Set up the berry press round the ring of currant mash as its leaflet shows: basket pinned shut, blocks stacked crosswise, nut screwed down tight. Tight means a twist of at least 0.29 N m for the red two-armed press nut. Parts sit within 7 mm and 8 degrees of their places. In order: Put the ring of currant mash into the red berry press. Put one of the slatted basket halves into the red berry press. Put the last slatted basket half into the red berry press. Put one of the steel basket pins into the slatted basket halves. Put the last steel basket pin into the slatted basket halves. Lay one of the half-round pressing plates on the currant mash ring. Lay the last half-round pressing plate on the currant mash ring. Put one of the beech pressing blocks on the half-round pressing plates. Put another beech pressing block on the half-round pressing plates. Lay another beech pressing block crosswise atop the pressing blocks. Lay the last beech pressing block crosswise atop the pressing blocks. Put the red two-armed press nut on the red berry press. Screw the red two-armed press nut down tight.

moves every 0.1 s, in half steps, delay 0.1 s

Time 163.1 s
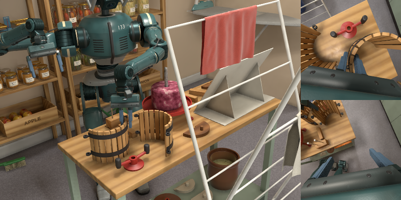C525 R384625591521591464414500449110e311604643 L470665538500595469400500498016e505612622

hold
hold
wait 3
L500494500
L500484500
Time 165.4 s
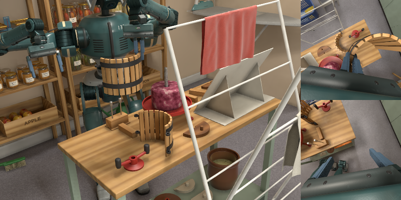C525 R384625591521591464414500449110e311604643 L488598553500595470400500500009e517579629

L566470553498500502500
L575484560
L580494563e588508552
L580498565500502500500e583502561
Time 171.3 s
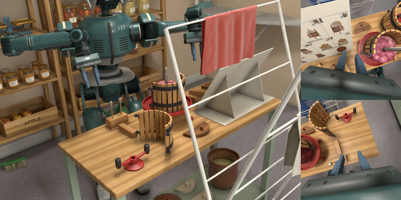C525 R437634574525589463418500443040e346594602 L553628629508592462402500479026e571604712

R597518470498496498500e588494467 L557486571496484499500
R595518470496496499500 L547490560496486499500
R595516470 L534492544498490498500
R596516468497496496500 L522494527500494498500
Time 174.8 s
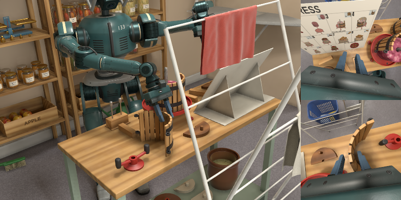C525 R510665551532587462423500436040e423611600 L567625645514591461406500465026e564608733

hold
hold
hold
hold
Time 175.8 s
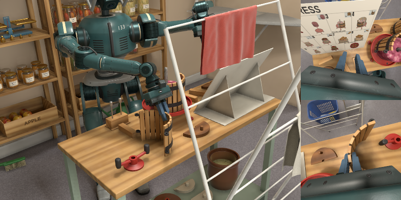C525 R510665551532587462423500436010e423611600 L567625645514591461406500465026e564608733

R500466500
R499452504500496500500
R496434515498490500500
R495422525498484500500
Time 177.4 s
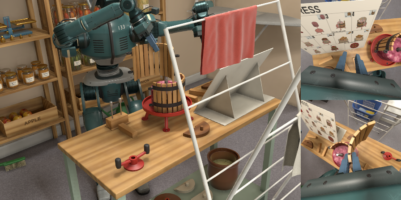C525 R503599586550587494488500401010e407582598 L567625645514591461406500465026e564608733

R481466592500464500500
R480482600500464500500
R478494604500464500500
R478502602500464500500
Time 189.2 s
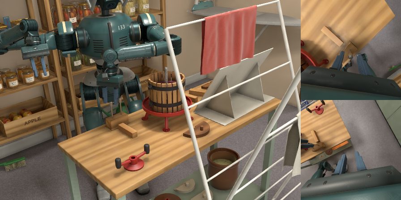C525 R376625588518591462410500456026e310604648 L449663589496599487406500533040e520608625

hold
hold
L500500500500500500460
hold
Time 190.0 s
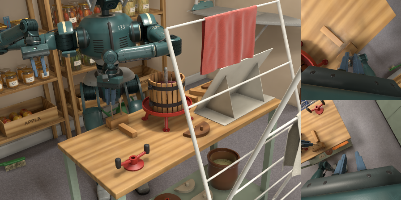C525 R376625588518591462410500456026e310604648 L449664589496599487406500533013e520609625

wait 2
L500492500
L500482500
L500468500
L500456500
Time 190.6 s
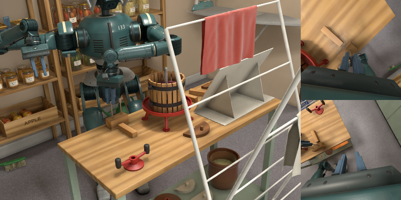C525 R376625588518591463410500456026e310604648 L449662589496599487406500533012e520608625

L504442499500504500500
L510434501500506500500
L520424497500510500500
L526418496500514500500
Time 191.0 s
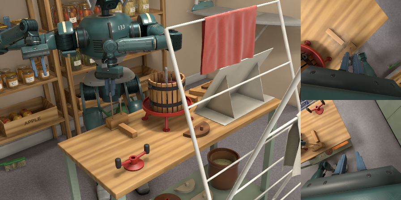C525 R376625588518591463410500456026e310604648 L450650589495599487406500535012e521602625

L534414497500520500500
L540412496500524500500
L546410496500524500500
L548414495500524500500
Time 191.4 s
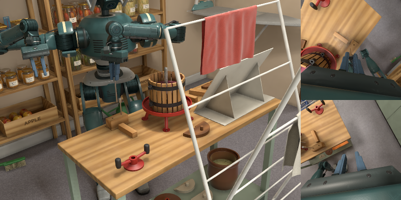C525 R376625588518591462410500456026e310604648 L457631589493599488412500548012e526594628

L556428494500524498500
L566446493502524498500e533460530
L580466493502524500500e546472536
L588482492500524500500
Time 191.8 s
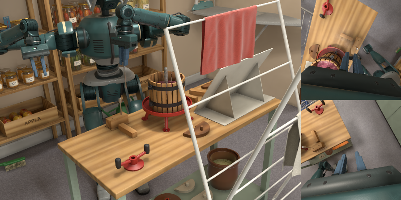C525 R376625588518591463410500456026e310604648 L469615588491599490423500564012e532586633

L582494492500522500500
L570498492500518500500e536502527
L550500495500512498500e526492525
L530500498500506498500e514490516
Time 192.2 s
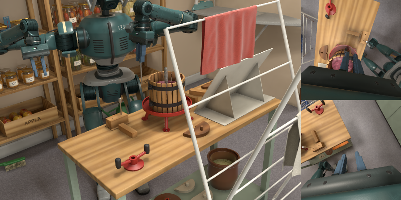C525 R376625588518591463410500456026e310604648 L487613586489599492434499575012e542586640

L514500498500502500500e507494509
hold
hold
hold
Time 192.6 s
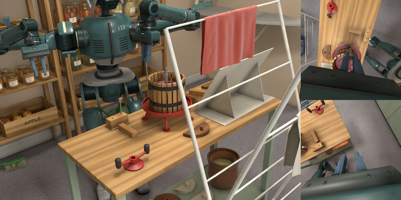C525 R376625588518591462410500456026e310604648 L491613586489599492436500577012e544585642

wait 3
L500500502
L503500504
L505502505
L507502505
L507504507
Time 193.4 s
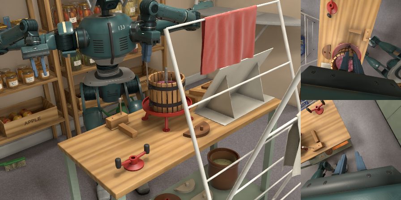C525 R376625588518591462410500456026e310604648 L491613586489599492436500577012e544585643

L507504507
L505504507
L505504505
L505508503
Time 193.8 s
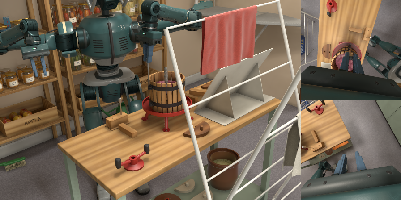C525 R376625588518591462410500456026e310604648 L493614588489599492436500577012e546585644

L502510502
L502510502
L500510502498500500500
L500512500
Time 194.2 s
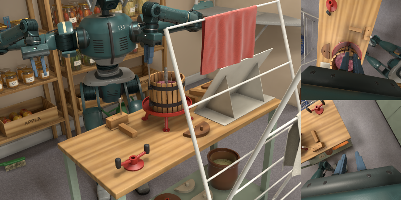C525 R376625588518591463410500456026e310604648 L494616588489599492436500577012e547586644

L500512500
L500510500
L500510500
L500510500
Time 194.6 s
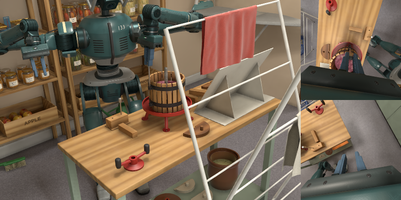C525 R376625588518591463410500456026e310604648 L493618588489599491436500577012e548588645

L500508500
L500504500
hold
hold
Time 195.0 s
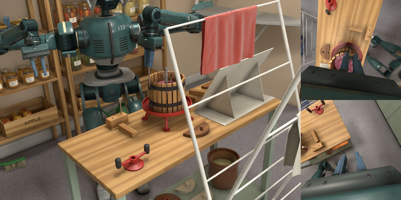C525 R376625588518591462410500456026e310604648 L493620588489599491436500577012e548589645

L500506500
L500514500
L500524500
L500532500
L500540500
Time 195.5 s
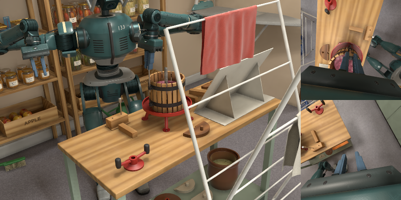C525 R376625588518591462410500456026e310604648 L493623588489599491436500577012e549590645

L500546500
L500546500
L500544500
L500540500
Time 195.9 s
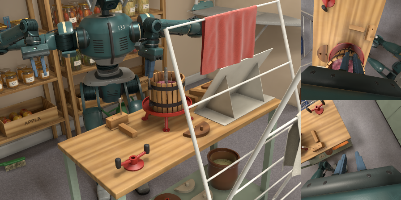C525 R376625588518591463410500456026e310604648 L493633588489599491436500577012e550595645

L500534500
L500524500
L500518500
L500510500
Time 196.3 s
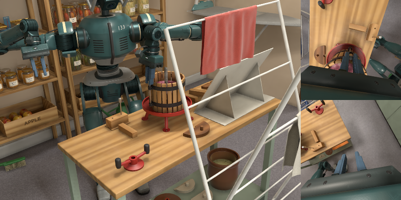C525 R376625588518591462410500456026e310604648 L494640588489599491436500577012e551598645

L500506500500500500515
L500502500500500500510
hold
hold
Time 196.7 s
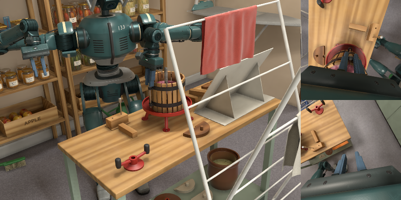C525 R376625588518591462410500456026e310604648 L494642588489599491436500577021e551599645

L500500500
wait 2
L500494500
L500486500
L498474500
L494466501
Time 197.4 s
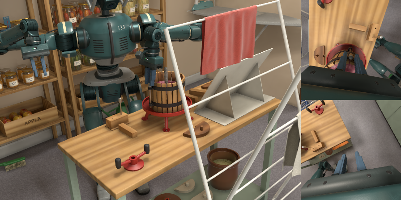C525 R376625588518591462410500456026e310604648 L494640588489599491436500577022e551599645

L483464506500498500500
L469468510500494500517
L448478516500490500500
L430490522502486500500
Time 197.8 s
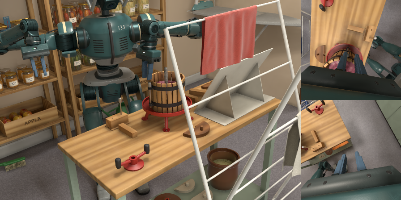C525 R376625588518591462410500456026e310604648 L490633589489599490435500576026e549595644

L423506525502484500500e466484473
L423522525500484500500
L428540522500482500500
L434552519500482500500
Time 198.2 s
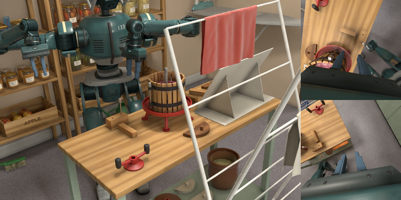C525 R376625588518591462410500456026e310604648 L474634595491599490427500568039e542592638

L444554518500486502500
L456550514500488502500
L469540510500490500500
L481524507500494500500
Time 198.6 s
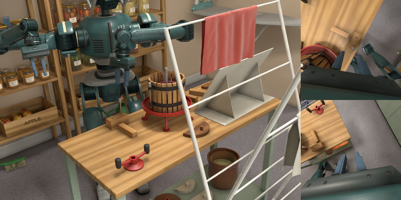C525 R376625588518591463410500456026e310604648 L462645598492599489419500559039e535596633

L490512503
hold
hold
hold
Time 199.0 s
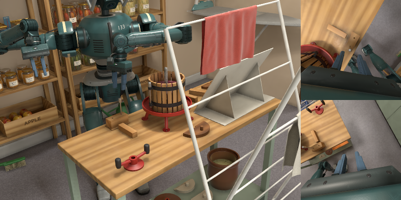C525 R376625588518591462410500456026e310604648 L459649599492599489418500557039e533597631

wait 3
L500506500
L500514498
L502526498
L502536500
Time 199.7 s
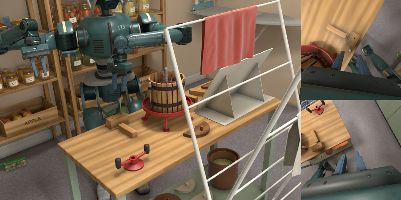C525 R376625588518591462410500456026e310604648 L459651599492599489418500557039e533598631

L500544500
L500544500
L500536500498498500500
L500528500
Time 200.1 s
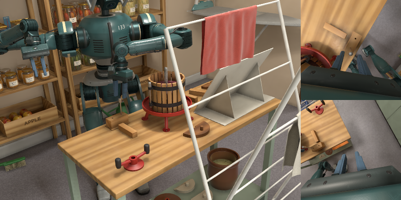C525 R376625588518591463410500456026e310604648 L459660599492599489418500557039e533602631

L500518500500500500500
L500510500
hold
hold
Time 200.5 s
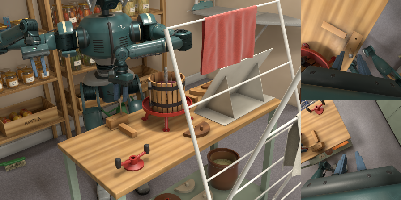C525 R376625588518591462410500456026e310604648 L459664599492599489417500556039e533605631

L500500500500500500460
hold
hold
hold
hold
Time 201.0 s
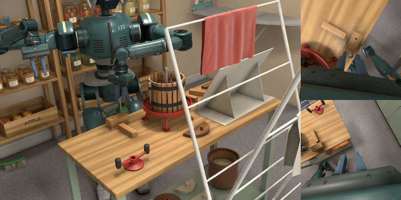C525 R376625588518591462410500456026e310604648 L459664599492599489417500556022e533605631

hold
hold
hold
L500492500
L500482500
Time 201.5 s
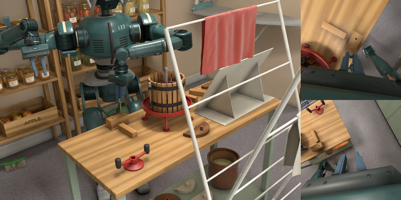C525 R376625588518591462410500456026e310604648 L459664599492599489417500556012e533605631

L500468500
L502456500
L506442501
L513432504500502500500
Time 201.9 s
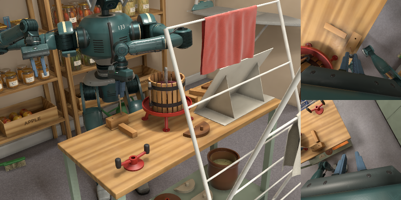C525 R376625588518591462410500456026e310604648 L459657599492599488417500556012e533602631

L525424507500504500500
L538420511500506500500
L548416513500506500500e533454534
L555414516500506498500e536458537
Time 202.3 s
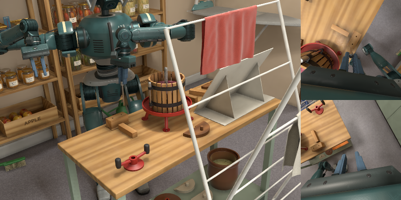C525 R376625588518591463410500456026e310604648 L464641600491599488419500559012e538594635

L555412518502508500500e534466538
L557414516502508500500
L557414516500506500500
L559414518500506498500
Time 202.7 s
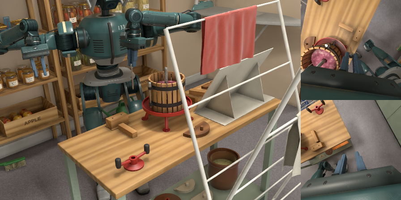C525 R376625588518591463410500456026e310604648 L477622604491599489422500563012e546586643

L563424517500508498500
L569438518500508500500e530470552
L580458523502508500500e537476563
L587472528500508500500e540486571
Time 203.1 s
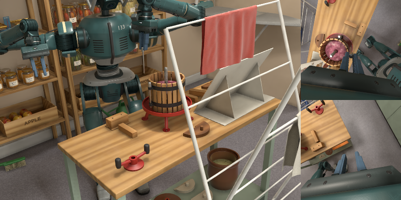C525 R376625588518591463410500456026e310604648 L490605608490599489426500567012e552580653

L595486527500506500500e545504572
L599496528500506498500e542520567
L601500530502508498500e538524565
L599502530502508498500e532518570
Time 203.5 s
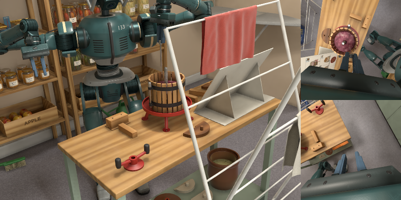C525 R376625588518591462410500456026e310604648 L511601614490599490430500571012e562581668

L591510527500506500500e527520565
L578524523500506500500e522526553
L557536516500506498500
L536540511500506498500
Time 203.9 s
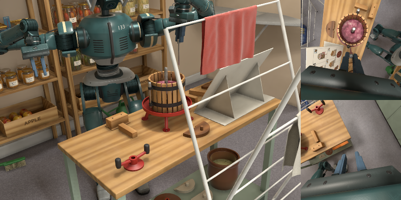C525 R376625588518591462410500456026e310604648 L531604620489599491434500575012e568586682

L517538506
L504530501500502500500
L500516500
hold
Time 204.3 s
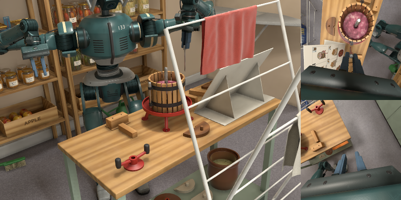C525 R376625588518591463410500456026e310604648 L536612622489599491436500577012e570591687

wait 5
L498500498
L496502499
L493502497
L491502495
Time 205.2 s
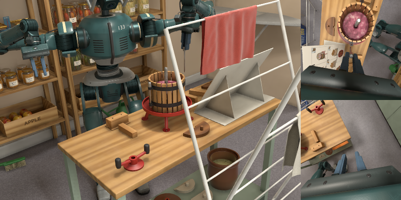C525 R376625588518591462410500456026e310604648 L535613622489599491436500577012e570591687

L491504495
L491504495
L492504497
L492506497
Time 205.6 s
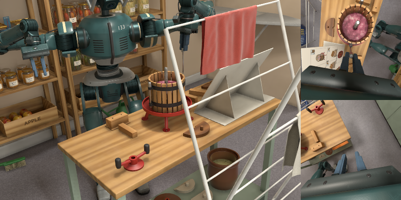C525 R376625588518591462410500456026e310604648 L533613620489599491436500577012e570590686

L493508497
L498510498
L500510498
L500510500
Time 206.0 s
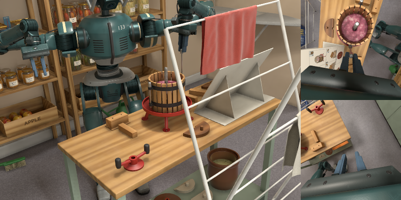C525 R376625588518591463410500456026e310604648 L532615620489599491436500577012e570591685

L500510500
L500510500
L500512500
L500512500
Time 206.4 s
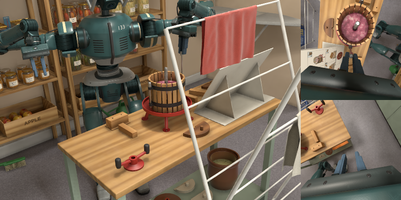C525 R376625588518591462410500456026e310604648 L532617620489599491436500577012e570592685

L500510500
L500508500
hold
hold
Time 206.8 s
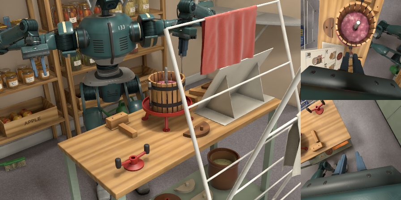C525 R376625588518591462410500456026e310604648 L532620620489599491436500577012e570593686

hold
L500506500
L500514500
L500524502
L500532502
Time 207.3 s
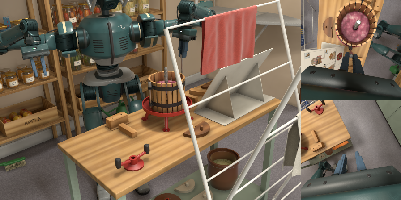C525 R376625588518591462410500456026e310604648 L532621620489599491436500577012e571593686

L500540500
L500546500500500502500
L500548500
L500546500
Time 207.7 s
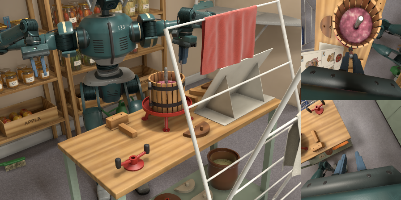C525 R376625588518591463410500456026e310604648 L532630620489599491436500577012e571596688

L500538500
L500532500
L500524500
L500518500
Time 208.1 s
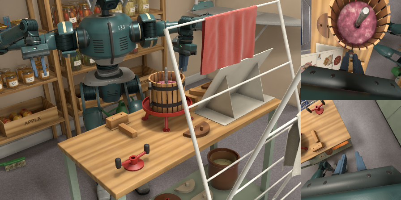C525 R376625588518591462410500456026e310604648 L532639620489599491436500577012e572599690

L500510500
L500506500500500500515
L500504500500500500511
hold
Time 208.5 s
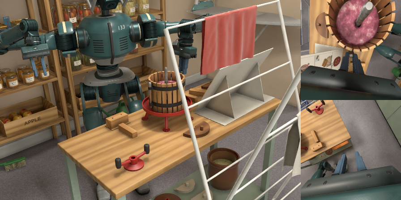C525 R376625588518591462410500456026e310604648 L532641620489599491436500577016e572600690

hold
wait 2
L500492500
L500484502e498488498
L501474504
